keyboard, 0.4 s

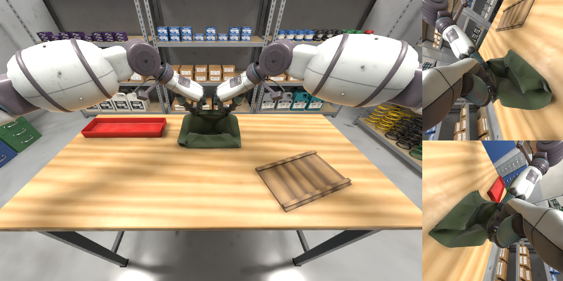R 65 311 530, 0 89 45, -100 0 0, 0, tips 20 51 151, 29 67 154, 6 64 152. L -73 312 530, -1 89 45, -100 -1 0, 0, tips 19 -52 152, 28 -68 155, 6 -65 153. Base. Head 0 42. Camera 429, 0 67 74, 100 0 0

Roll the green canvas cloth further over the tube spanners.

R> r5 s55 i16 L> r5 s54 i16
